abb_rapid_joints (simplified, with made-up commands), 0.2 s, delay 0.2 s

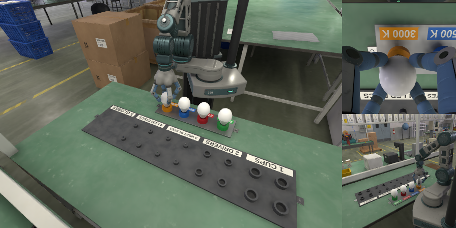R joints 112 -88 -2 139 0 43 -37, 226 -257 76, 1 -1 -100, 97 22 0, 53, tips 0 -37 156, 34 0 156, 0 35 156, -38 0 157. Torso joints 534. Base. Camera 926 -264 575, -75 3 -66, 7 100 -3
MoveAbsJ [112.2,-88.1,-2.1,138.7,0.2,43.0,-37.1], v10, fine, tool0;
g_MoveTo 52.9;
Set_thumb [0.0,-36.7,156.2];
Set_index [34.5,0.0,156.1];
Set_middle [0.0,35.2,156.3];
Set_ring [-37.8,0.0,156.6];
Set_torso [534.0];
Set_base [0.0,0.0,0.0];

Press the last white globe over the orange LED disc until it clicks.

MoveAbsJ [112.1,-88.0,-3.2,138.5,0.2,44.7,-37.1], v30, fine, tool0;
g_MoveTo 38.3;
Set_thumb [0.0,-21.7,152.0];
Set_index [13.2,0.0,148.4];
Set_middle [-1.0,13.2,148.2];
Set_ring [-16.8,0.0,149.6];
